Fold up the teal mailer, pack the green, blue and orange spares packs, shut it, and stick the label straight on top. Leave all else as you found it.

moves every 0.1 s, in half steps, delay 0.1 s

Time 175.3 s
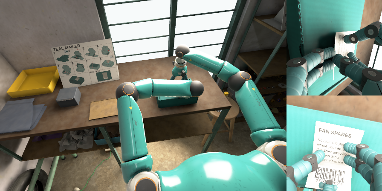C547 R538663421499600502593500536029t500476645i512522646m488522646e598621376 L541659406491571570491429570000t500506645i512494647m488493646e474605349

R500528500
R500532500m500501501
Rt500499501
Rt500501500i500499500m500500501
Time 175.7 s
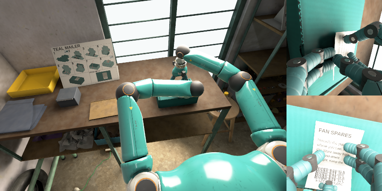C547 R538663420499600503593500536029t500476645i512523646m488523646e598621376 L541659406491571570491429570000t500506645i512494647m488493646e474605349

Rt500505499i500497500m500497500
Rt500508498i500494499m500495499
Rm500494499 Lt500494497i500505498m500504498
Rt500507498 L500496503t500499500i500501500m500500501
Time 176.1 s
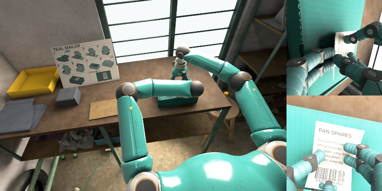C547 R538663420499600503593500536027t500478644i512522645m488522645e598621376 L541660406491571570491429570000t500506645i512494647m488493646e474605349

L501492504t500502500i500498500m500498500
Rt500501500i500497500m500497500 L500490507t500503500i500497500m500497500
Rt500499501i500498501m500499501 L500492510t500504499i500497499m500496499
Rt500497501i500499501 L500492510t500509500i500493499m500492500
